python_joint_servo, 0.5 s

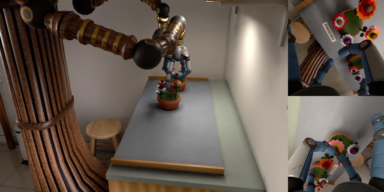R joints 13 71 -84 98 -109 98 101, 603 103 1043, 0 0 -100, -94 33 0, 11, tips 0 -15 162, 123 0 174, 1 16 162, -126 0 172. L joints 76 102 -106 128 -90 70 68, 510 389 1083, 0 0 -100, 95 30 0, 25, tips 0 22 162, 144 0 159, 0 -22 163, -144 0 160. Torso joints 447. Base. Camera 631 -1174 1511, -15 90 -41, 99 15 -3
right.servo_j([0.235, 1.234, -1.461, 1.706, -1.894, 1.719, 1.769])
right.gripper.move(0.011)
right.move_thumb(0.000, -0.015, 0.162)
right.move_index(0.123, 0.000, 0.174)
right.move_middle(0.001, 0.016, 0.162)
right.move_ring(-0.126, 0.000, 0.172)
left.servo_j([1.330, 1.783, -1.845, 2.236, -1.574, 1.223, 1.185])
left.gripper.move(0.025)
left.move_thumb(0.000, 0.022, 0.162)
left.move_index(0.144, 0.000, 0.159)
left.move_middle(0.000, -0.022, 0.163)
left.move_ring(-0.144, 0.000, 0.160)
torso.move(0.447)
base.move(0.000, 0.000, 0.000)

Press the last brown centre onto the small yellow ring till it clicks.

right.servo_j([0.235, 1.223, -1.473, 1.698, -1.907, 1.705, 1.764])
right.gripper.move(0.000)
right.move_thumb(0.000, 0.006, 0.145)
right.move_index(0.117, 0.000, 0.177)
right.move_middle(0.000, -0.015, 0.134)
right.move_ring(-0.119, 0.000, 0.176)
left.move_index(0.147, 0.000, 0.157)
left.move_middle(0.000, -0.022, 0.162)
left.move_ring(-0.147, 0.000, 0.156)
